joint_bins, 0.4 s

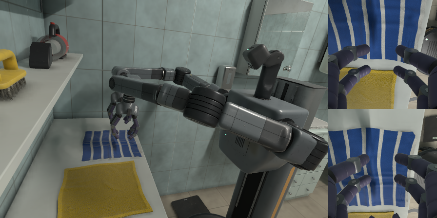R joints -48 104 50 91 -81 91 12, 574 -448 969, 0 0 -100, -100 0 0, 45, tips 22 -32 176, 22 32 176, -22 33 176, -22 -32 176. L joints 109 -14 -108 53 -67 82 -117, 573 -274 969, 9 0 -100, -100 1 -9, 45, tips 22 32 176, 22 -32 176, -22 -32 176, -22 32 176. Torso joints 554. Camera 690 588 1445, -32 -88 -35, -95 30 11

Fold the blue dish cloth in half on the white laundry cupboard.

131 111 108 141 116 112 125 76 128 128 128 128 128 128 128 128 128 128 128 128 111 137 123 144 127 119 134 76 128 128 128 128 128 128 128 128 128 128 128 128 129
